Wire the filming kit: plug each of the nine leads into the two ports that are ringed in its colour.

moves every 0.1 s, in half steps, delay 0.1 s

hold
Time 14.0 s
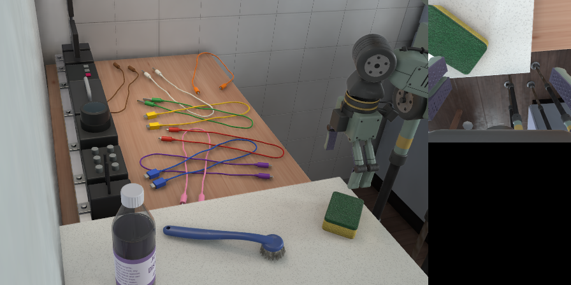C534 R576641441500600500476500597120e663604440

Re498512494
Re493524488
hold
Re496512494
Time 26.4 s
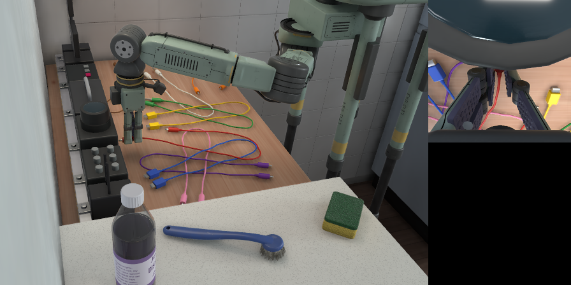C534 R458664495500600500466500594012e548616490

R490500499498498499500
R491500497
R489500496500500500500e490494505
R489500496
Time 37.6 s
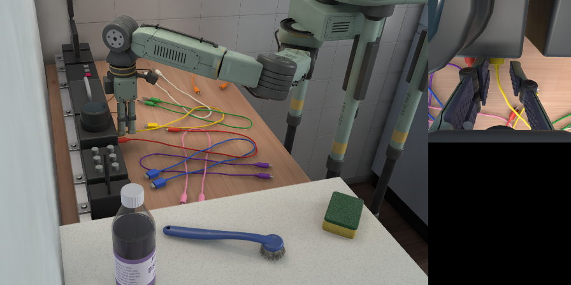C534 R453661504500600499466500594029e541616492

R523490593501520498500e501490503
R522498595500536500500e497492503
R522504599500546500500e490498505
R523504599503550499500e483506505
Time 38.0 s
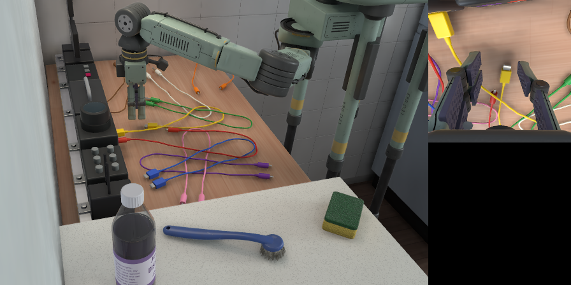C534 R458659523500600499484501599047e542614492

R521504598503550499500e476504508
R521504598501550498500e471504511
R520504594500548500500e468504512
R519504585502542501500e470504513
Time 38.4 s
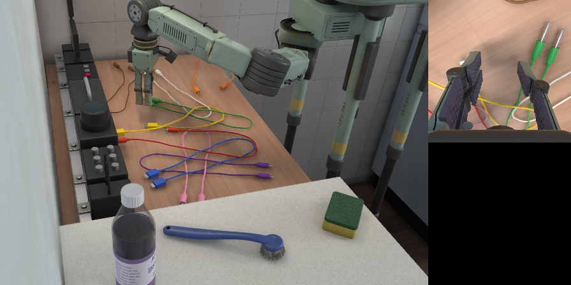C534 R463660544500600499520501598047e537614494

R514502562503524499500
R509502541501510498500
R504500518
R502500505
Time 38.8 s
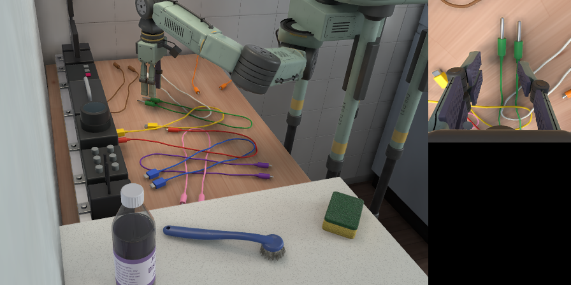C534 R465661557500600499536500593047e531614497

R500500500502500501500
R500500500
R498500499500500500484
R484504503
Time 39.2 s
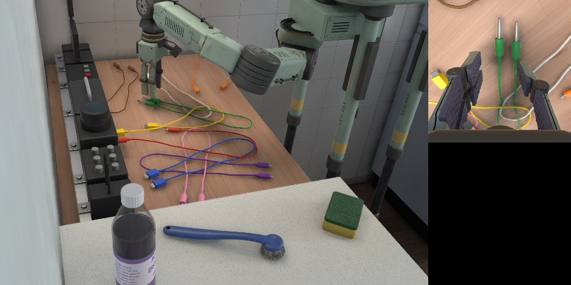C534 R465661557500600500536500593047e531615497

R466508505
R453516507502498501500
R449524507
R462538506e475512512
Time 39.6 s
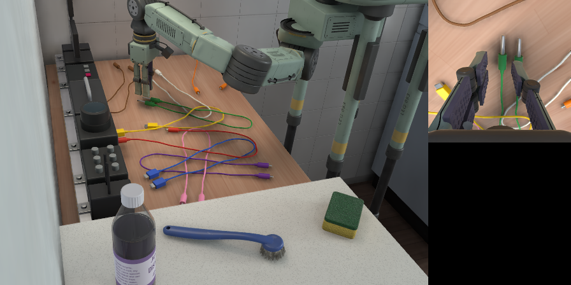C534 R459662558500600500536499593031e527616499

R483548505
R496544501
R499532502
R506516506
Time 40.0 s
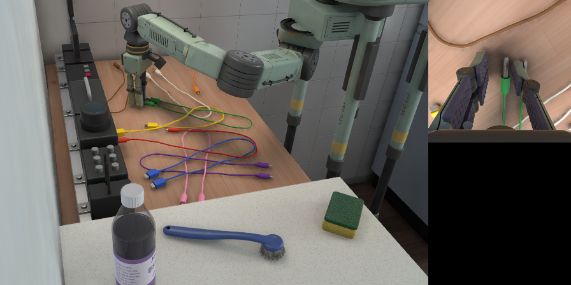C534 R454672559500600501535499594031e523619500

R513506511
R521500505
R527500495
R532500488
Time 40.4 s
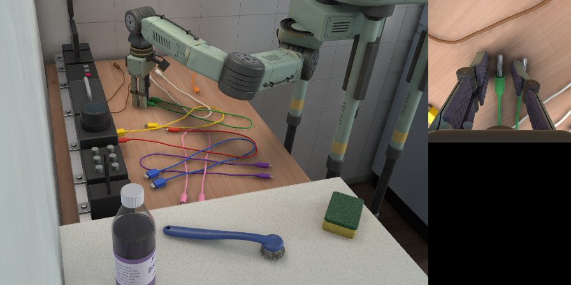C534 R458673560500600501535500594031e524621499

R531498490
R529498489
R524500492e520492492
R515502495e512492496
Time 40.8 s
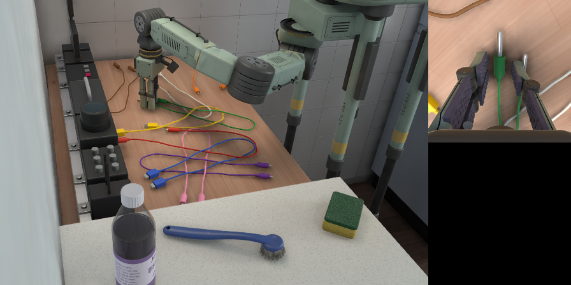C534 R463673558500600501535500594031e529621496

Re504494499
hold
hold
hold
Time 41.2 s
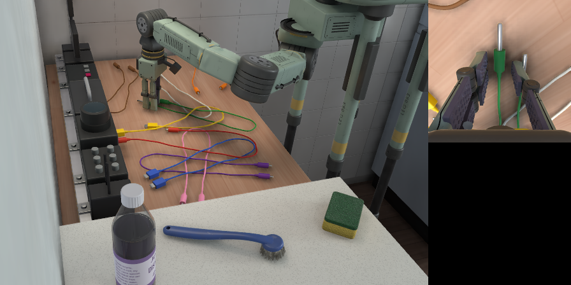C534 R465673557500600501535499594031e531620495

R500498500498498499469
hold
R500500500
hold
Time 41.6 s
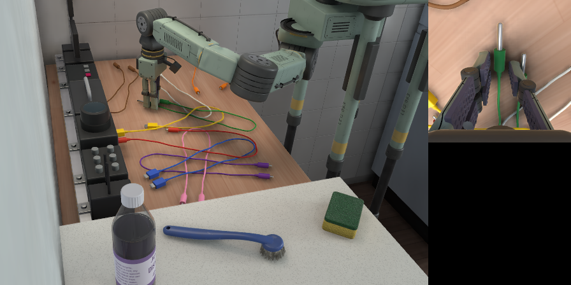C534 R465673557500600500534500594020e531619496

hold
hold
hold
hold
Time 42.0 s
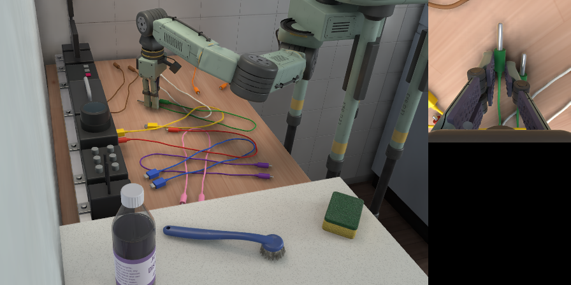C534 R465673557500600500534500594013e531619496

R501484498
R500466494
R500446481500496500500
R501438462500490500500
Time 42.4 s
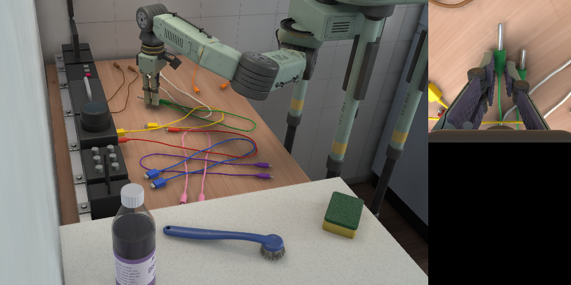C534 R465668556500600500534500594012e531618496

R504448436500478500500
R503466412500470500500e551486482
R504486404500466500500e553494481
R506496398500464500500e553496482
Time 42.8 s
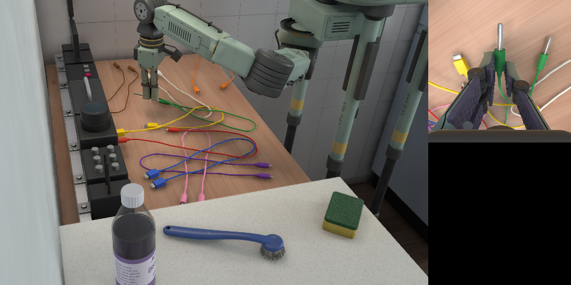C534 R466659541500600500518500598012e539614493

R506502398500464500500
R505500396498466499500
R504500398498466499500
R504500398498464499500e534496493
